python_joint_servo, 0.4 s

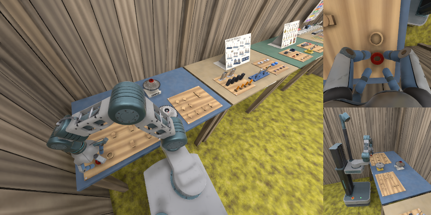R joints -8 -73 25 99 0 55 -63, 285 419 42, 0 0 -100, -81 59 0, 51, tips 0 -35 157, 35 0 158, 0 35 157, -35 0 158. Torso joints 551. Base. Camera 14 141 673, 62 -19 -76, -30 -95 0
arm.servo_j([-0.142, -1.277, 0.445, 1.736, 0.001, 0.964, -1.097])
arm.gripper.move(0.051)
arm.move_thumb(0.000, -0.035, 0.157)
arm.move_index(0.035, 0.000, 0.158)
arm.move_middle(0.000, 0.035, 0.157)
arm.move_ring(-0.035, 0.000, 0.158)
torso.move(0.551)
base.move(0.000, 0.000, 0.000)

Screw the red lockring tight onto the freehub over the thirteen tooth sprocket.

arm.servo_j([-0.138, -1.281, 0.446, 1.743, 0.001, 0.950, -1.098])
arm.move_thumb(0.000, -0.036, 0.157)
